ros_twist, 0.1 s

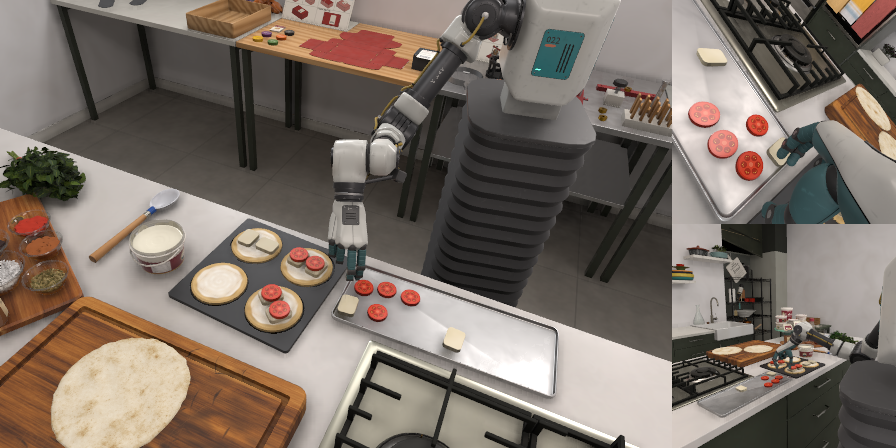R 533 -379 64, 0 -1 -100, 97 24 0, 51, tips 15 14 124, 24 80 125, 6 79 125, -9 40 66, -22 39 60. Base. Camera 1235 -316 758, -76 -11 -64, -20 98 6

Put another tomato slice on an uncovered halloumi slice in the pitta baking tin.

twist: {linear: {x: 0.019, y: 0.081, z: -0.073}, angular: {x: 0.05, y: 0.02, z: 0.19}}
gripper: {position: 0.051}
thumb: {thumb_x: 0.000, thumb_y: 0.000, thumb_z: 0.000}
index: {index_x: 0.000, index_y: 0.000, index_z: 0.000}
middle: {middle_x: 0.000, middle_y: 0.000, middle_z: 0.000}
ring: {ring_x: 0.000, ring_y: 0.000, ring_z: 0.000}
little: {little_x: 0.000, little_y: 0.000, little_z: 0.000}
cmd_vel: {linear: {x: 0.000, y: 0.000}, angular: {z: 0.00}}
